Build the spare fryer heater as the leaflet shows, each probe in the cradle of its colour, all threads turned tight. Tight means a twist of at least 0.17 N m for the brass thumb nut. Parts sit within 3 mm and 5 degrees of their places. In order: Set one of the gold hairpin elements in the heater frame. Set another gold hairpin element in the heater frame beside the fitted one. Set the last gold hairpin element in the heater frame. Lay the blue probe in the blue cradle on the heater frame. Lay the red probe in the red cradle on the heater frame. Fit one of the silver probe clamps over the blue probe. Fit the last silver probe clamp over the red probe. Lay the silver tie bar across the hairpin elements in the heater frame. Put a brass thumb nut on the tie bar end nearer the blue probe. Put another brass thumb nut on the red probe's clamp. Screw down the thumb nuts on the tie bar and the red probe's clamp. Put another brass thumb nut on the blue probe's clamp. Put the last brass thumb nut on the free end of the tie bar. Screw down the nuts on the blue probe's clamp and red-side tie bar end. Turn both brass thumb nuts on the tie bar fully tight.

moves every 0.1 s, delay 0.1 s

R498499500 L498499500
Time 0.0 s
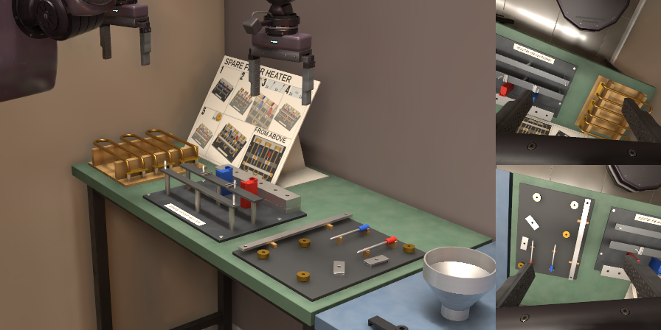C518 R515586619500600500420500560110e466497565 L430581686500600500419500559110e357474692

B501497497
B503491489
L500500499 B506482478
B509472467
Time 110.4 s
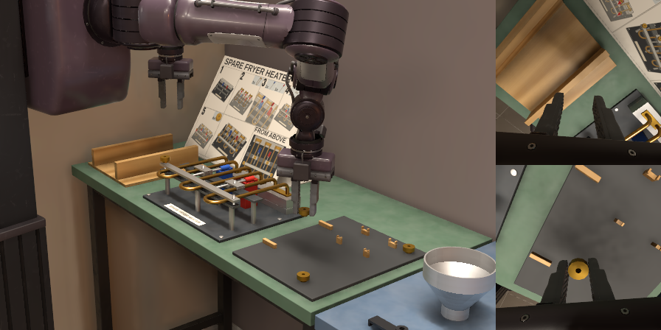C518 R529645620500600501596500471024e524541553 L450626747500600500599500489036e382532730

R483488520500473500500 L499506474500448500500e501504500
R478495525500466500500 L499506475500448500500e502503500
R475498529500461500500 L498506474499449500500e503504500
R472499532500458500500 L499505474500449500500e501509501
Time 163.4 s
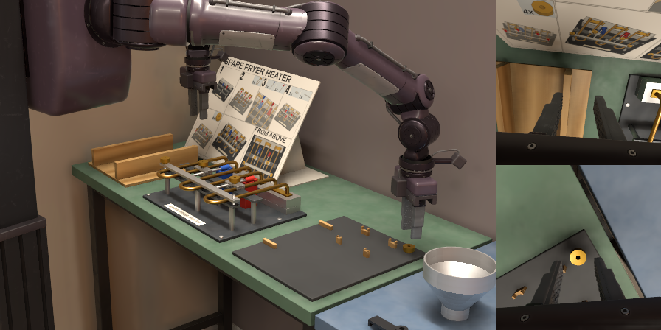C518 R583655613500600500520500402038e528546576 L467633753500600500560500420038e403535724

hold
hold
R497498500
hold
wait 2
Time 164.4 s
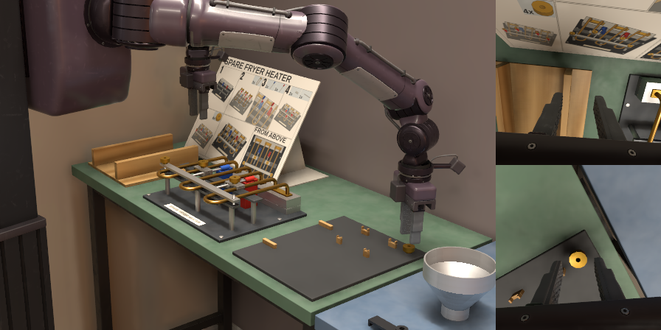C518 R583659613500600500520500402038e528548577 L467633753500600500560500420038e403535724

R498513499
R498510499
hold
hold
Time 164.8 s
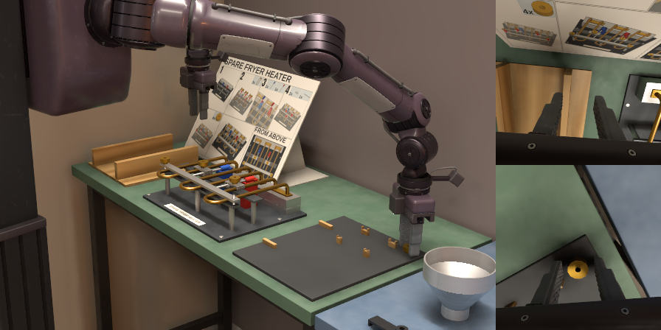C518 R583665613500600500520500402038e527552580 L467633753500600500560500420038e403535724

R498499500
hold
R498498500500500500462
R498498499
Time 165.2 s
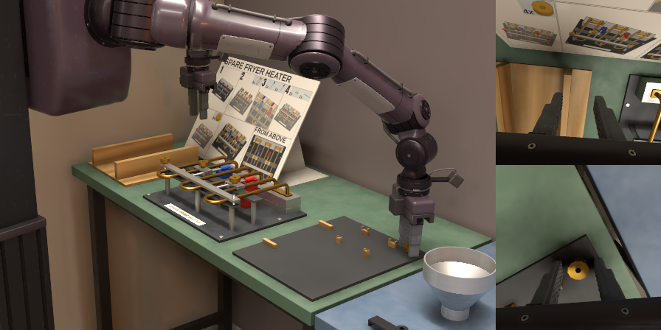C518 R583665613500600500520500402038e527553581 L467633753500600500560500420038e403535724

hold
hold
hold
hold
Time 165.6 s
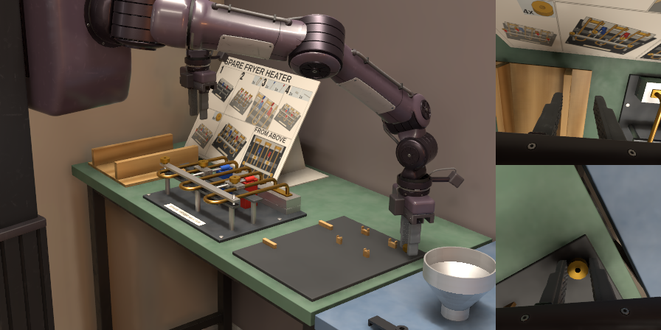C518 R583665612500600500520500402024e527553580 L467633753500600500560500420038e403535724

R498496500 L498500498500499500500
R498485500 L499500494500491500500
R498471500 L499500490500481500500
R498459499 L499500484500469500500
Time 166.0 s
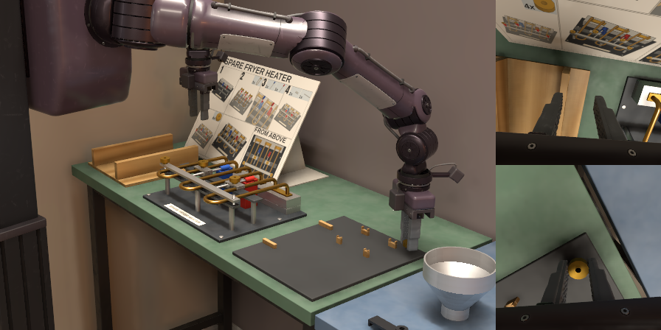C518 R583661613500600500520500402024e528551579 L468633752500600500568501426038e403535724

R496452500500499500500 L500500479500460499500
R491455501500492500500 L500500476500456500500
R483464504499484500500 L500501476500454500500e501504500
R472479507499474500500 L501501476500454500500e503500499
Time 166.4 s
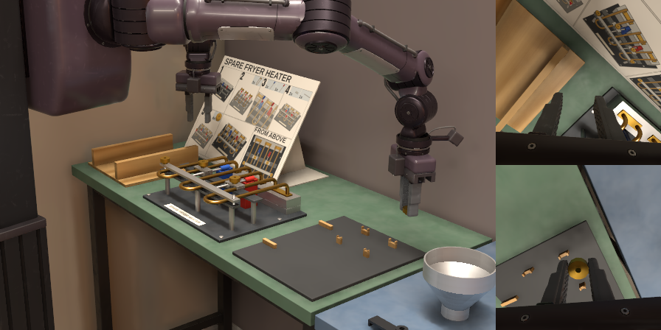C518 R580642613501600501529500404024e528540570 L468633742500600500598500479038e400539726

R463492510500465500500e498495488 L502501476500454500500e504498499
R455498512500457500500 L502501475500453500500e505501499
R450499514500451500500 L501500476500454500500e505500498
R447499515500449501500e499501495 L500500476500454500500e505501499
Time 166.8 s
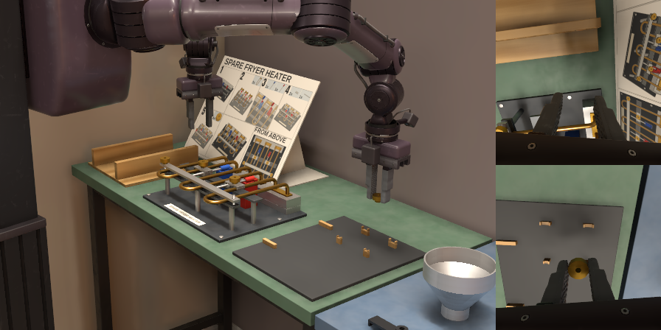C518 R563639618501600500577500436024e527536562 L470634731500600501587500548038e400538726

R446499516500449501500e500506499 L501501476500453500500e506501498
R447500515500449500500e501499504 L501501476500453500500e506500498
R447499515500449500500e502498508 L502500477500454500500e507500497
R447499514500449500500e502502511 L501501476500454500500e508501498
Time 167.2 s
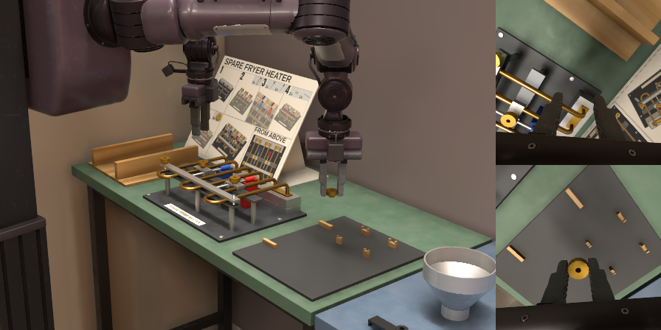C518 R540639625500600500599500511024e526535560 L470634721500600501534500594038e401538725

R447499514500449501500 L501501476500454500500e508502497
R447499515500449501500 L501500477500456499500
R448499515500449500500 L501501478500460499500e507500497
R447499515500449500500 L501504475499468500500e511500495
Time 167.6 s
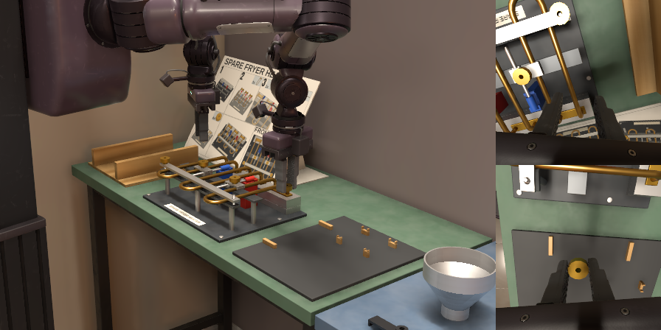C518 R517639632500600500562500579024e527535566 L472635710500600500467500594038e403539724

R449499514500451500500 L502505470499477500500
R456499512500457500500 L502508467500487500500
R464499510500465500500 L503508468
R476505506500477500500 L501507474
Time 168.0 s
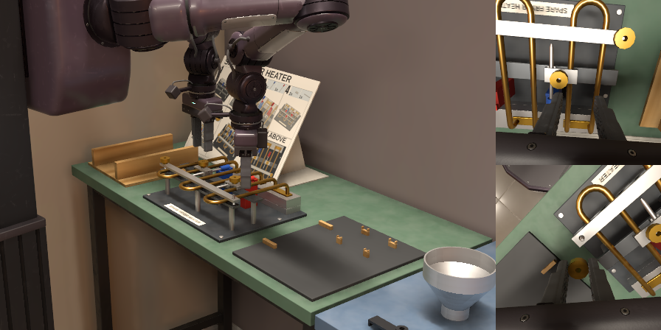C518 R497638638500600500495500600024e528533581 L473638697500600500441500581038e408541722

R487510503500488500500 L501504482500500500500
R494508501 L500502490
hold
hold
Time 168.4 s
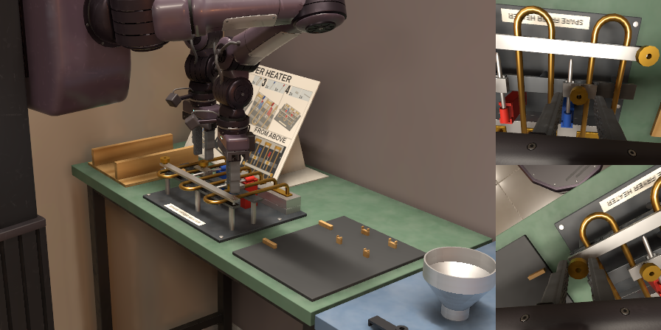C518 R492642640500600500478500598024e528534588 L474640690500600500441500580038e412544719

R499499500500500500500
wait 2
R499501500 L498503500
R500504500 L498507501
R500505499 L498508501
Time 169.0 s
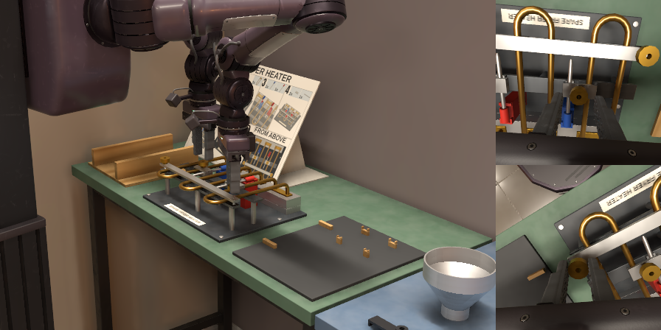C518 R492642640500600500478500598024e528535588 L473640690500600500441500581038e412544720

R499504499 L499507500
R498503500 L499508500
R498502500 L498507500
L498504500
